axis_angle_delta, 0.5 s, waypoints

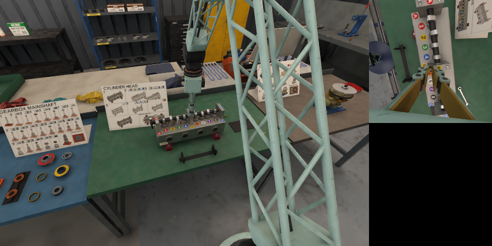R 761 -56 1017, 0 0 -100, 96 -28 0, 12. Base. Head -16 43. Camera 59 187 1621, 70 -20 -68, -27 -96 0

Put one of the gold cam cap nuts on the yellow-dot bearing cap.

position: 0.0 0.1 -0.1; rotation: 0.00 0.00 -1.00 45.3; gripper: 0.0
base: 0.0 0.0 0.0
